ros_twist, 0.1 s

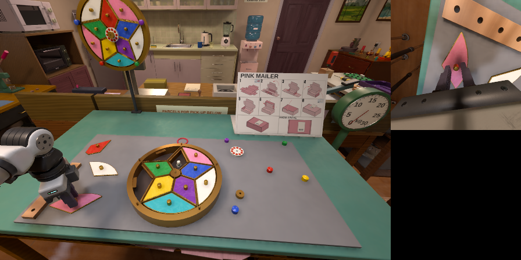R 511 397 890, 0 0 -100, 83 56 0, 24. Base. Head 4 35. Camera 258 6 1341, 82 6 -57, 7 -100 0

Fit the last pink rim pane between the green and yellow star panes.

twist: {linear: {x: 0.000, y: -0.001, z: -0.009}, angular: {x: 0.00, y: 0.00, z: 0.00}}
gripper: {position: 0.024}
cmd_vel: {linear: {x: 0.000, y: 0.000}, angular: {z: 0.00}}
head: {pan: 0.00, tilt: 0.00}
